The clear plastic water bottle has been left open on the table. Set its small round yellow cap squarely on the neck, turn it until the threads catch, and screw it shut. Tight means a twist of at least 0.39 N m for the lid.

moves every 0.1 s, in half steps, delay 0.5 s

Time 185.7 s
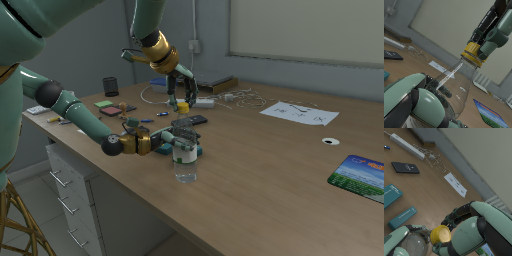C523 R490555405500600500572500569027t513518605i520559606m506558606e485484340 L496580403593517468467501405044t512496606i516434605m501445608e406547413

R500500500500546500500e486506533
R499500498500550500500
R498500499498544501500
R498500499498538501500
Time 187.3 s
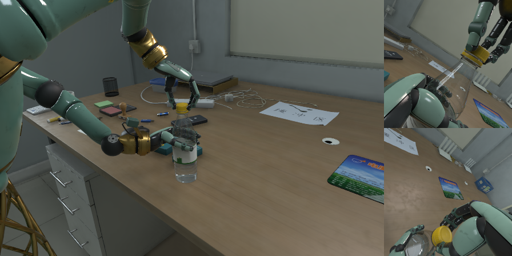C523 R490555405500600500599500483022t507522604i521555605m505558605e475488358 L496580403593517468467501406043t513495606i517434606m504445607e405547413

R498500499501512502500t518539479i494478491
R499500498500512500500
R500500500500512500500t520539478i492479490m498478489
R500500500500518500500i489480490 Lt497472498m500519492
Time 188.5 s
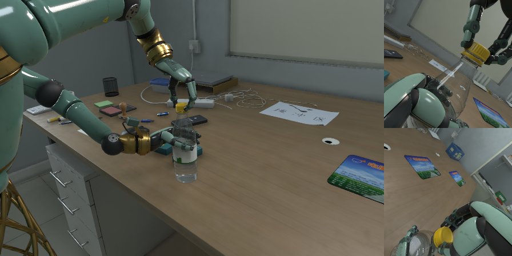C523 R491556406500600500578500438021t505522603i519555605m503557605e467496367 L496580403593518467466500406042t513494606i518433606m505445607e405547413

R499500496500500500500
Rm498478489 Lm501519492
hold
hold
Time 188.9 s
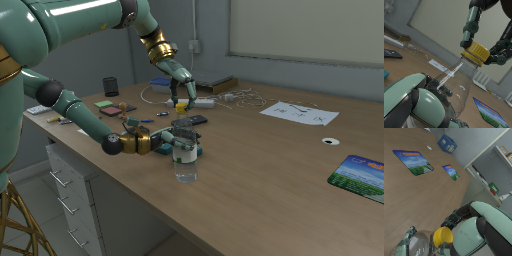C523 R491556406500600500570500429022t505522603i518555605m507558605e465499369 L496580403593518466466500406042t513494606i518433606m504445607e405547413

R498500499t515527491i499487496m495484494
R498500499502504501500t503505499i500498499m498497499
Rt500499500i499501500m500501500
R498500499500504500500t501497500i499503500m501502500
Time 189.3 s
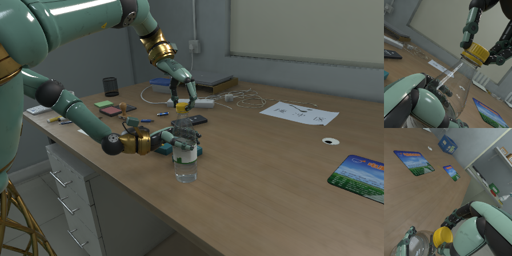C523 R491556406500600499571499430022t505521603i519554605m509558605e465499369 L496580403593517466466500406042t513494606i518433606m503445607e405547413

R497500497t502496500i499504500m501502500
Rt503492500i499506500m500504500 Lm501520491
Rt505487501i499516500m500513500
Rt506489501i500517500m498513500
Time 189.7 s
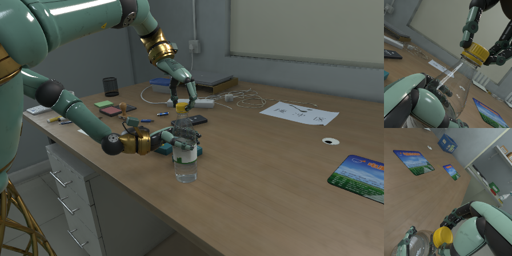C523 R491556406500600500570500429023t503521603i520555605m508559605e465499369 L496580403593517467466500406042t513494606i518433606m503445607e405547413

Rt505493501i501510500m498506500 Lm502519492
Ri501502500
Rt502500500m498498500
R501500496
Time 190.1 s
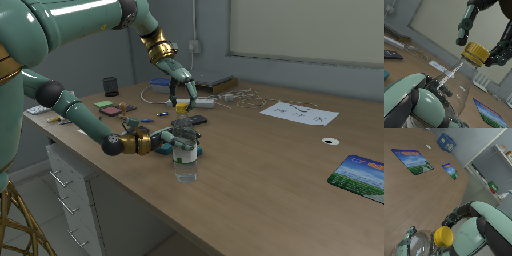C523 R491555406500600500569500428034t506515603i519561605m509564605e465500369 L496580403593517468467501406042t513494606i518433606m503445607e405547413

Ri500499500
hold
hold
L499498498500500500500
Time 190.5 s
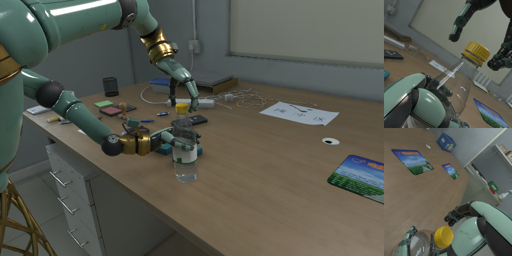C523 R491555406500600500569500428054t511506605i520573605m507573606e465500369 L496580403593517468467500405042t514494606i518433606m506445607e405547413

hold
hold
hold
hold
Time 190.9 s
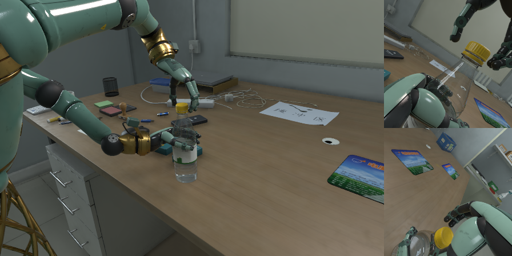C523 R491555406500600500569500428053t512507604i520572605m505572606e465500369 L496580403593518468467500405042t514494606i518433606m506445607e405547413

L498498499500500500500t499472498
L498498499
hold
hold
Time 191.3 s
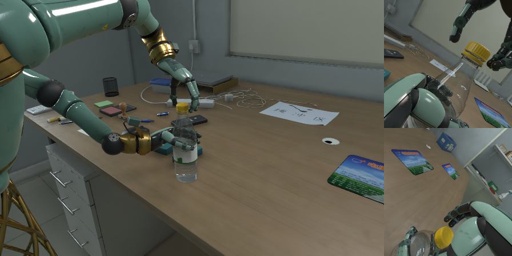C523 R491556406500600500569500428053t512507604i520572605m505572606e465500369 L496580403593518468467499405042t514494606i518433606m506445607e405547413

L498498499500500500500
hold
hold
hold
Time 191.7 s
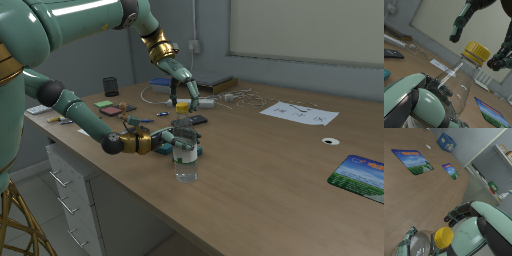C523 R491556406500600500569500428053t512507604i520572605m505572606e465500369 L496580403593519468467499405042t513494606i518433606m506445607e405547413

Rt501498500i500502500m500501500 Lt500475499i499509500m498518493
Rt501491500i500509500m500509500 L498500499501500498500t500489501i500504500m499508498
L497504497503500495500t500501500i500499500m501500500
Lt500501500i500499500m501499500
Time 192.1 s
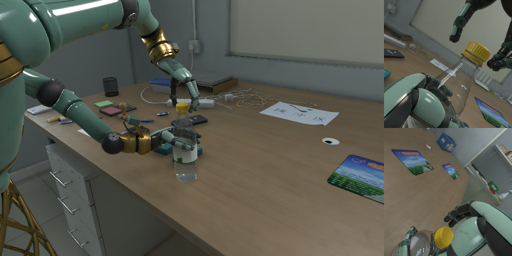C523 R491556406500600500569500428053t512507604i520572605m505572606e465499369 L496580403593519468467498405042t513494606i518433606m506445607e405547414

R498500494 Lt499500500i500498500m501498499
Rt500499500 L498504499t498500501i500498500m501498499
Lt498507499i499489500m500487498
Lt497518493i499482498m499473497
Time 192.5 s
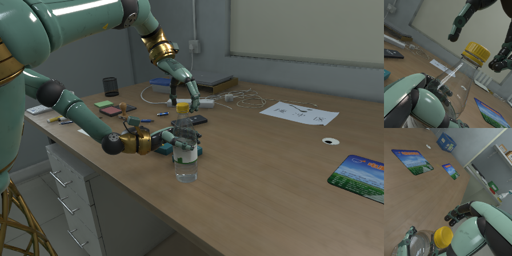C523 R491555406500600500569500428058t513504604i520575606m505575606e465499369 L496580403593518468467499405044t513495606i518432606m505444608e405547413

Lt498525485i498474491m498463493
Lt499529476i498472484m498468490
Lt498519480i498478483m498482492
Lt500505494i500490491m499491494
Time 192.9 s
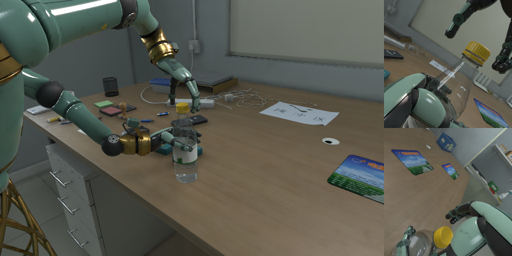C523 R491555406500600500569500428070t513498604i520581606m505581606e465499369 L496580403593517468467500405058t515504605i519426606m506440607e405547413

Lt500501500i501503500m499496498
R496492493 Lt502499502i501507504
R496484493 Lt501498503i501505504
R496476493 Lt500495505i500503502
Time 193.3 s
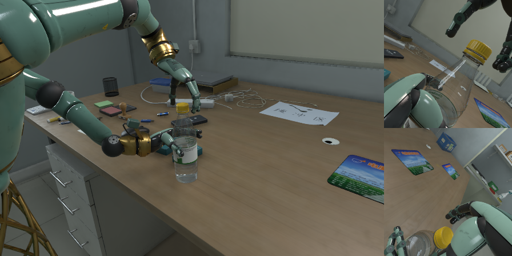C523 R491556406500600500569500428070t513498604i520581606m505581606e465500369 L496581403593517468467500405080t513531590i517396597m504401600e405547413

R495468491500498500500 L498498499t500495505
R493470489500494500500
R493478488500488500500 L498496499
R495480489500486500500
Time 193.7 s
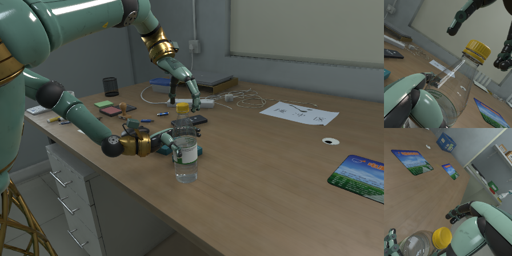C523 R491555406500600500569500428070t513498604i520581606m505581606e465499369 L496581403593517468467500405080t512531589i517394593m503396596e405547412

R495482489500486500500
R493484488500486500500
R493484488500486500500
R493484488500486500500
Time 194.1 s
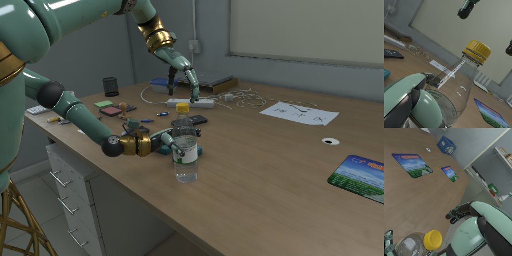C523 R490548405500600500572500430070t513498604i520581606m505581606e466494367 L496581403593517468467500405080t513526595i518397595m503395596e405547413

R492484486500488500500
R490484486500488500500 L498498499
R490486486501486502500
R490486486500486500500 L496496499
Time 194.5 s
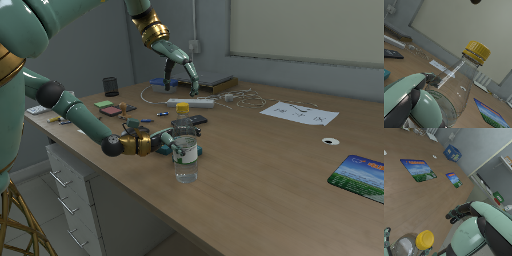C523 R489544403500600500579500439070t513498604i520581606m505581606e468487363 L496581403593517468467500405080t513525595i518397595m503395596e405547413

R490486486500486500500e510492485
R490488484500486500500
R490488484498486501500
R490488484498486501500 L492496500
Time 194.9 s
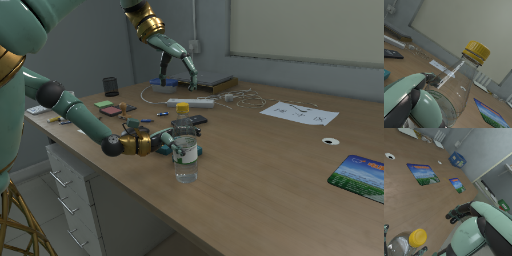C523 R488541401500600501584500446070t513498604i520581606m505581606e469482359 L496581403593517468467500405080t513525595i518397595m503395596e405547413

R490490484500486500500 L481494505
R490490484500486500500 L464494512
R488490485500488500500 L450492515
R488490485500488500500 L441488518
